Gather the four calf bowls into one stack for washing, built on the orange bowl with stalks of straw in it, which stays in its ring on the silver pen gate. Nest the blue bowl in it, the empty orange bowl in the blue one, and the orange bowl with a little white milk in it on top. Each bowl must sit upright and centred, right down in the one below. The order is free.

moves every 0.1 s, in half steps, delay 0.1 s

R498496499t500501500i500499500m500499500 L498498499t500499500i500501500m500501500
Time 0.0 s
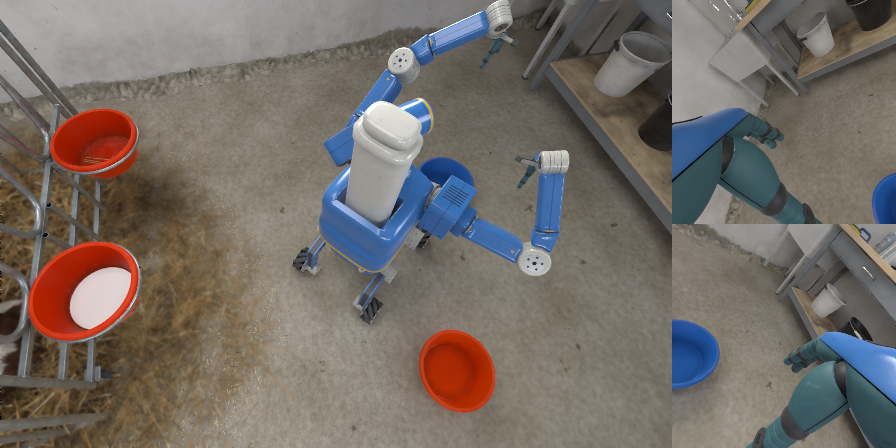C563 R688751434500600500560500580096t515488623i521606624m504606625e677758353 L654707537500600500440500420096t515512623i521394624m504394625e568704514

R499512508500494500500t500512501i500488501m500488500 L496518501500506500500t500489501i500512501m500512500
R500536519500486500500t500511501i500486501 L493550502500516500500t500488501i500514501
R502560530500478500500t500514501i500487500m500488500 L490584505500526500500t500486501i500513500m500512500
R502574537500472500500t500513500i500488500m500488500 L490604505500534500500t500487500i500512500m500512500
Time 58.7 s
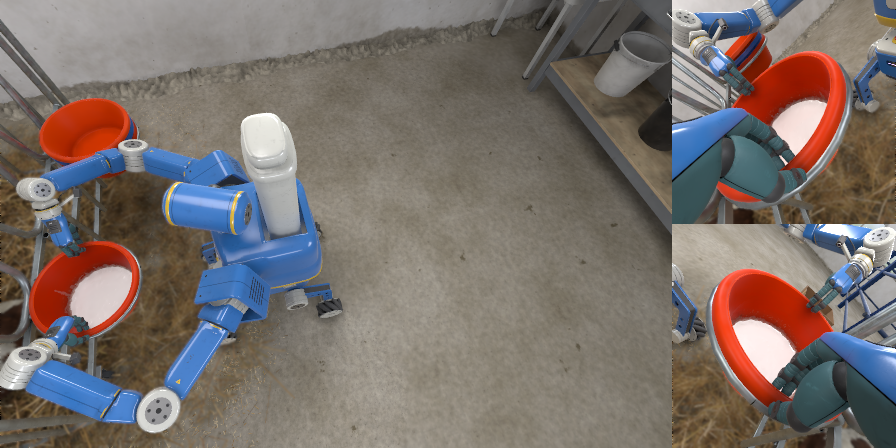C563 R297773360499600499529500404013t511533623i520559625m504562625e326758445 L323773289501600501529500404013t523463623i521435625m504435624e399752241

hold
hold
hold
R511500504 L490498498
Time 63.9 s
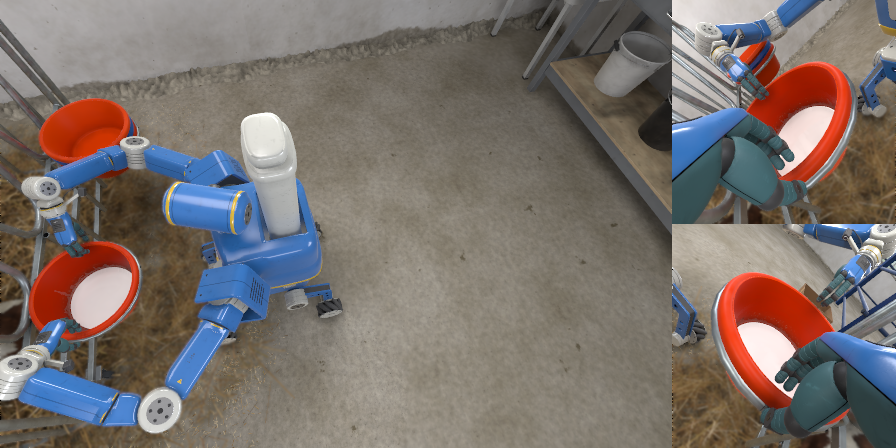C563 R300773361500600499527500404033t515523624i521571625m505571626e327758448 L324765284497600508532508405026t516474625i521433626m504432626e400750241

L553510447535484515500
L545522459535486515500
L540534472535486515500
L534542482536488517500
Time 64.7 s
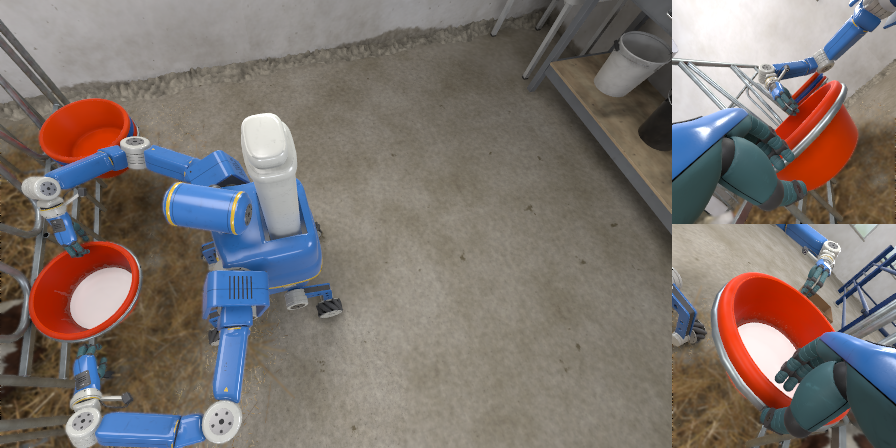C563 R300773361500600500527500404033t515523624i521571625m505571626e327758448 L338778275470581550539558429026t516474624i521433626m504432626e438762234

L522568510534490519500e540652538
L521568514533490520500e534658555
L517568517533490520500e523658572
L512566521532490522500e512650589
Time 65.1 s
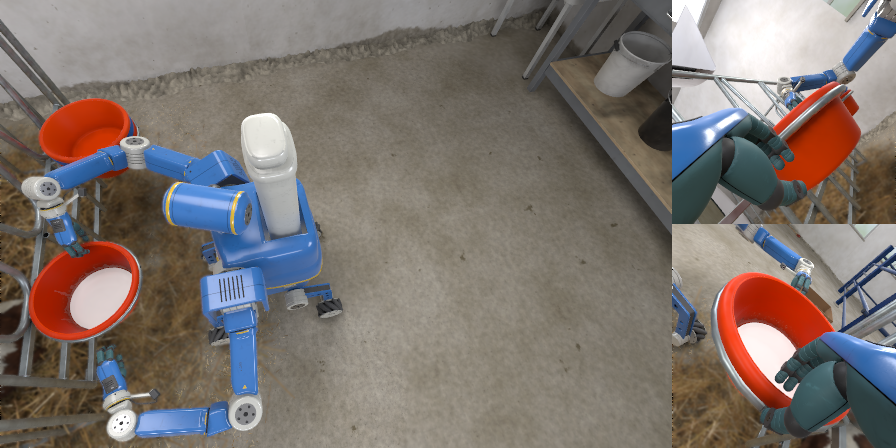C563 R300773361500600500527500404033t515523624i521571625m505571626e327758448 L341791277455562564534578447026t516474624i521433626m504432626e446791241

L505568527534492523500e503636599
L499568532534492523500
L493568536532492522500
L490568541532492524500e480588608
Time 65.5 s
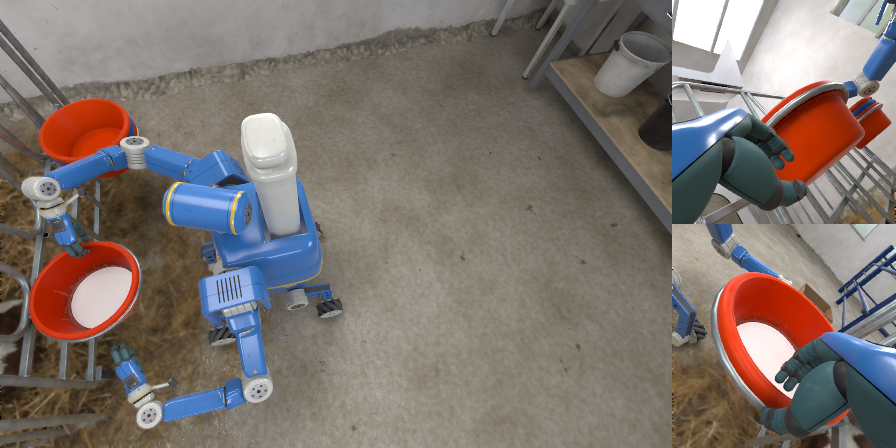C563 R300773361500600500527500404033t515523624i521571625m505571626e327758448 L342804283443538573523592469026t516474624i521433626m504432626e448818259

L480568550531492526500e464582617
L470568559531494526500e454568615
L457560572528494523500e447550600
L445546582521494518500e442534585
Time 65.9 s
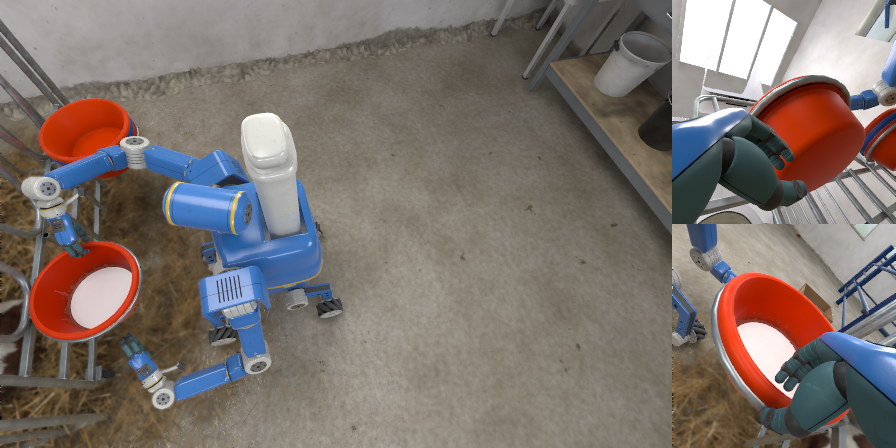C563 R300773361500600500527500404033t515523624i521571625m505571626e327758448 L337817293435511575507599491026t516474624i521433626m504432626e442834281

L432528588513496511500e438522567
L425510590507498505500e438510542
L424498587502500501500e442502526
L422494587e439498523
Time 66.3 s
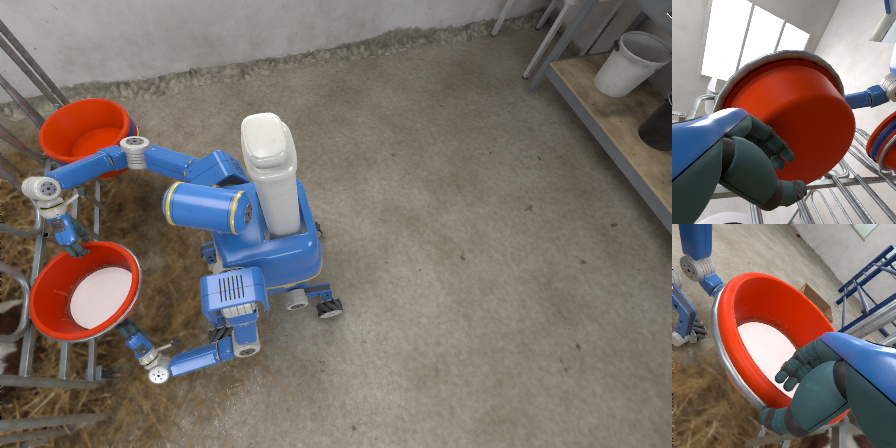C563 R300773361500600500527500404033t515523624i521571625m505571626e327758448 L323821310433499574500600500026t516474624i521433626m504432626e430839295

L425494584e440494514
L432496577e444490503
L443496564e451488499
L453496553e458490500
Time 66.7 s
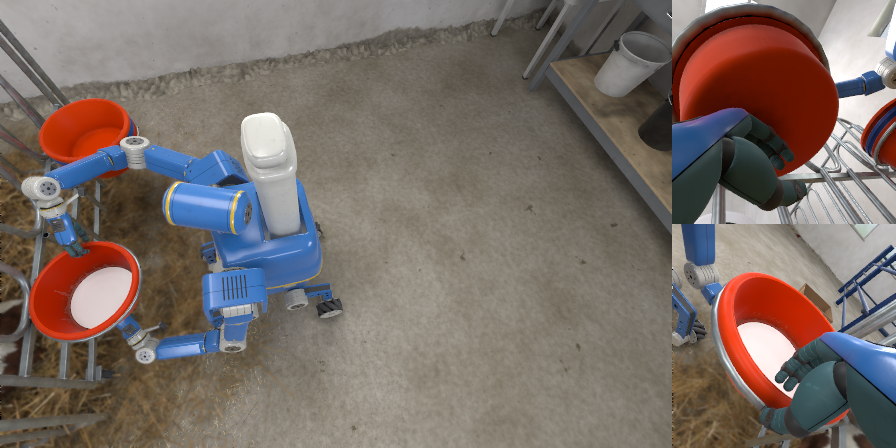C563 R300773361500600500527500404033t515523624i521571625m505571626e327758448 L308821327433500574500600500026t516474624i521433626m504432626e419838298

L469496533e471492498
L486496516
hold
hold
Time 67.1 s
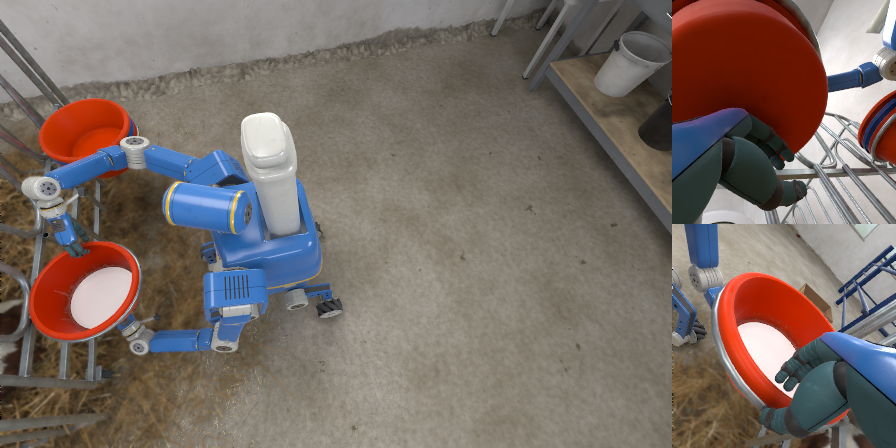C563 R300773361500600499527500404033t515523624i521571625m505571626e327758448 L303821332433500574500600500026t516474624i521433626m504432626e412836298

hold
hold
hold
L501498496
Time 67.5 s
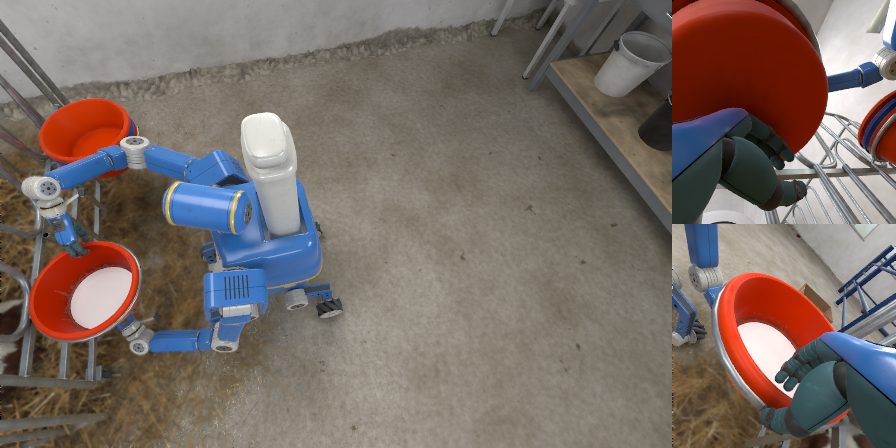C563 R300773361500600499527500404033t515523624i521571625m505571626e327758448 L303821332433500574500600500026t516474624i521433626m504432626e412836298

hold
hold
hold
L502486501t499495500i500507500m500506500
